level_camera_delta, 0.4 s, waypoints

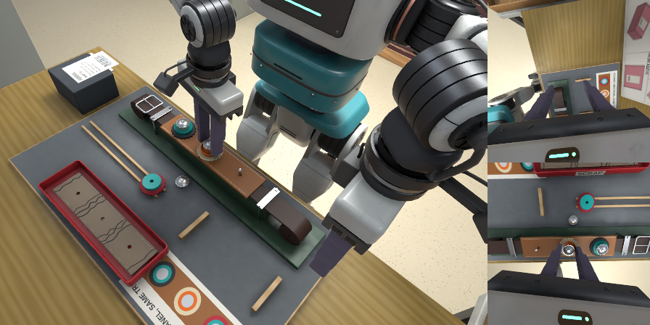R -33 497 426, 0 100 1, -62 -1 78, 35. L 156 400 174, 0 100 0, -67 0 -74, 74. Base. Camera 602, 6 79 60, 100 -7 0

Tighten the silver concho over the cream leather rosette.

R500500500500397500500 L500500500 B500500500
